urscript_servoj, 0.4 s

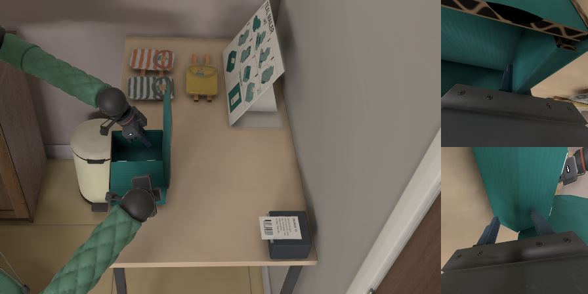R joints 26 26 -45 103 62 -60 41, 706 46 874, 18 73 -65, -12 68 73, 66. L joints 16 46 -39 110 26 -67 43, 713 296 807, 51 -5 -86, 4 100 -4, 9. Torso joints 819. Camera 680 -881 2097, 16 65 -74, 99 -14 8
servoj([0.4561, 0.4548, -0.7851, 1.8055, 1.0840, -1.0410, 0.7088]) # right
rq_move(103) # right
servoj([0.2829, 0.8027, -0.6759, 1.9282, 0.4621, -1.1642, 0.7541]) # left
rq_move(234) # left
set_torso([0.819])

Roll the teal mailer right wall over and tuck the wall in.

servoj([0.5622, 0.3984, -0.9245, 1.8179, 0.7515, -1.3296, 0.9923]) # right
rq_move(158) # right
servoj([0.2903, 0.7934, -0.6870, 1.9266, 0.4443, -1.1871, 0.7571]) # left
rq_move(244) # left
